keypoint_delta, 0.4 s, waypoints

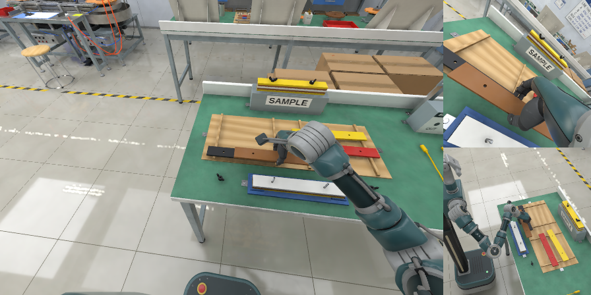R 192 492 363, 0 100 1, 12 -1 99, 38, tips 15 20 124, 23 73 125, 6 73 125, -10 41 57, -21 40 52. Base. Camera 572, 0 78 63, 100 0 0

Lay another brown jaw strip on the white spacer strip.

R552497432503500513500501484t503528492i499485497m500485495r500500500l500500500 B501500500
